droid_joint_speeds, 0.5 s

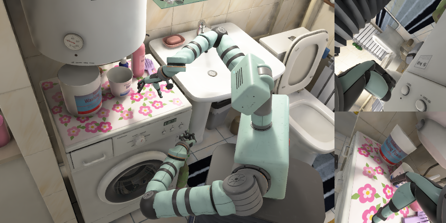R joints 103 76 -71 123 -140 93 -133, 541 -178 938, 0 0 -100, 100 0 0, 81, tips 13 -10 103, 18 89 104, 3 90 105. L joints 73 26 -90 103 -28 1 -18, 357 -188 738, 46 -89 -8, 86 42 30, 0, tips 19 -38 69, 14 -43 105, 5 -37 64. Torso joints 132. Camera 272 726 1825, 14 -68 -72, -96 -28 8

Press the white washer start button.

[0.00, 0.00, 0.00, 0.00, 0.00, 0.00, 0.00, 0.00, 0.000, 0.000, 0.000, 0.000, 0.000, 0.000, 0.000, 0.000, 0.000, 0.04, -0.13, 0.06, -0.24, -0.01, 0.15, -0.01, 1.00, -0.003, 0.001, -0.002, 0.002, 0.000, -0.001, 0.000, 0.000, 0.000, 0.000]
